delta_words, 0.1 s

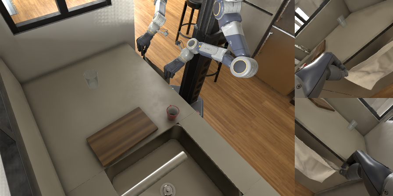R -15 854 1029, -13 99 -11, -74 -17 -65, 0, tips 15 40 125, 17 52 126, 6 45 63, -10 43 56, -22 42 51. L 134 852 813, -15 99 -9, 86 17 49, 0, tips 14 -39 126, 17 -51 126, 7 -45 63, -11 -43 56, -22 -42 51. Camera 1795, 1 79 61, 100 -2 0

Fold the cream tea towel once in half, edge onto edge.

R up 25 near 1 open 1t502520492i502482492m500499501r500500500l501499501 L up 25 near 1 open 1t502476491i503520492m500500500r500500500l501500500
